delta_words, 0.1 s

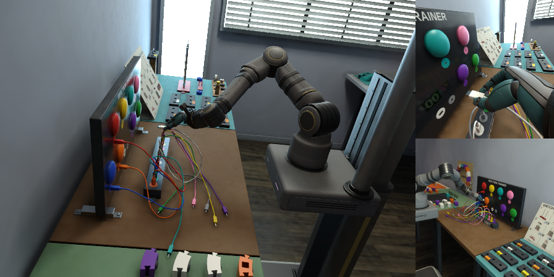R -85 540 1048, -77 64 -1, -1 0 100, 5, tips 14 27 105, 13 52 105, 6 38 55. Base. Camera 734, 6 48 88, 99 -12 0

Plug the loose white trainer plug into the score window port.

R left 43 down 41 near 12 tipaway 0 close 5t501510497i501490497m500500499 B500500500
